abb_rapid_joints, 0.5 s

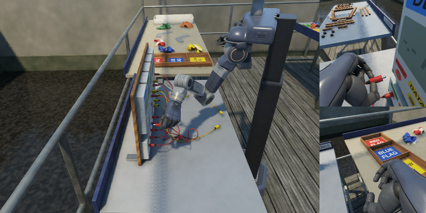R joints 90 32 -13 103 71 -115 -2, 301 -456 244, 23 57 -79, 94 -34 3, 15, tips 17 26 106, 17 68 108, 6 43 74, -10 40 66, -22 39 60. L joints 22 30 45 105 -31 -77 51, 304 642 188, 44 28 -85, 49 -87 -3, 1, tips 17 -34 106, 19 -56 108, 7 -45 62, -11 -43 56, -22 -42 51. Torso joints 615. Base. Camera -79 1372 809, 39 -75 -53, -90 -44 -3
T_ROB_R: MoveAbsJ [90.2,32.5,-13.2,102.8,71.2,-115.3,-1.8], vmax, fine, tool0;
T_ROB_R: g_MoveTo 14.5;
T_ROB_R: Set_thumb [17.3,26.0,106.1];
T_ROB_R: Set_index [17.1,67.8,107.7];
T_ROB_R: Set_middle [6.0,43.3,74.1];
T_ROB_R: Set_ring [-10.1,40.2,65.6];
T_ROB_R: Set_little [-21.8,38.6,59.6];
T_ROB_L: MoveAbsJ [21.7,29.9,45.0,105.4,-31.3,-76.6,51.0], vmax, fine, tool0;
T_ROB_L: g_MoveTo 1.4;
T_ROB_L: Set_thumb [17.2,-34.2,106.2];
T_ROB_L: Set_index [18.5,-56.3,107.8];
T_ROB_L: Set_middle [6.6,-44.9,62.5];
T_ROB_L: Set_ring [-10.5,-43.4,55.6];
T_ROB_L: Set_little [-22.0,-41.6,50.8];
Set_torso [614.5];
Set_base [0.0,0.0,0.0];

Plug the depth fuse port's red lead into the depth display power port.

T_ROB_R: Set_thumb [17.3,25.8,107.0];
T_ROB_R: Set_index [16.8,67.7,107.9];
T_ROB_R: Set_middle [5.7,43.4,74.2];
T_ROB_R: Set_ring [-10.1,40.1,65.7];
T_ROB_R: Set_little [-21.2,39.2,58.9];
T_ROB_L: MoveAbsJ [21.5,29.8,44.9,105.4,-31.4,-76.5,51.3], vmax, fine, tool0;
T_ROB_L: g_MoveTo 0.0;
T_ROB_L: Set_thumb [18.2,-41.2,102.2];
T_ROB_L: Set_index [20.5,-48.3,103.8];
T_ROB_L: Set_middle [6.6,-44.9,62.4];
T_ROB_L: Set_ring [-10.8,-43.7,55.4];
T_ROB_L: Set_little [-21.3,-40.7,51.5];
Set_base [0.2,0.0,0.0];
